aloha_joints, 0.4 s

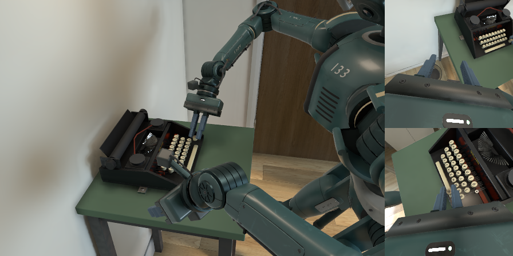R joints 95 46 -114 109 -74 29 -28, 456 -57 870, 15 67 -73, 98 -22 1, 13. L joints 111 88 -116 129 -103 42 14, 444 282 944, 60 -36 -71, -53 -85 -1, 60. Torso joints 339. Base. Camera 282 700 1444, 19 -79 -58, -98 -22 -3
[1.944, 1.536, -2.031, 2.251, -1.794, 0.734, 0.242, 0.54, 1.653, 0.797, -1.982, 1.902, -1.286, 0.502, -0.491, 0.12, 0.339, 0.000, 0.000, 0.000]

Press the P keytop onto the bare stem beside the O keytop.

[1.939, 1.537, -2.035, 2.252, -1.802, 0.728, 0.245, 0.54, 1.499, 0.721, -1.736, 1.514, -0.949, 0.863, -1.070, 0.00, 0.341, 0.000, 0.000, 0.000]
